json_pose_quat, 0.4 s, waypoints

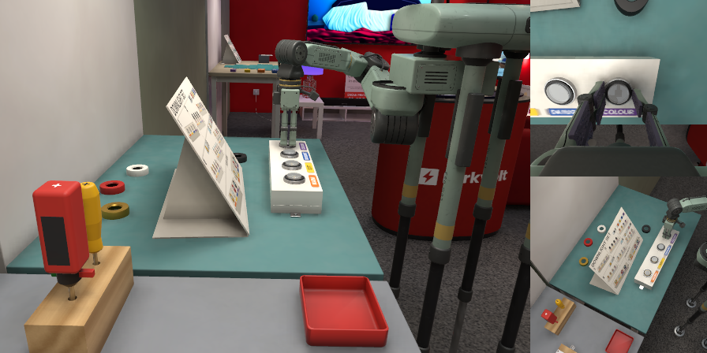R 500 -128 85, 0 0 -100, 1 -100 0, 44. Base. Camera 570 1136 413, 0 -94 -34, -100 0 3
{"arm": {"position": [0.500, -0.128, 0.085], "rotation": [0.001, 1.000, 0.003, -0.001], "gripper": 0.044}, "base": [0.000, 0.000, 0.000]}

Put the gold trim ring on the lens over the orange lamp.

{"arm": {"position": [0.520, -0.111, 0.121], "rotation": [-0.009, 1.000, 0.003, 0.018], "gripper": 0.048}}
